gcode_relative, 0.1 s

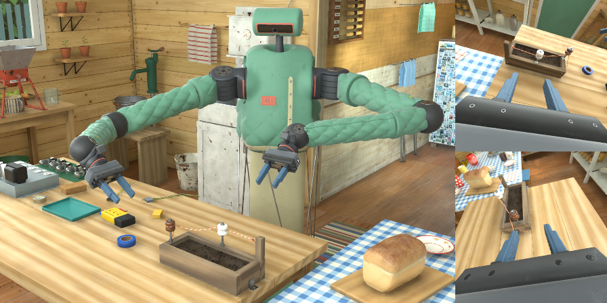R 994 -478 195, 45 70 -56, 84 -54 0, 50. L 883 -47 211, 72 -45 -53, -53 -85 0, 50. Camera 2538 -34 806, -95 -8 -29, -8 100 0

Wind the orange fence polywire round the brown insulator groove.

M2
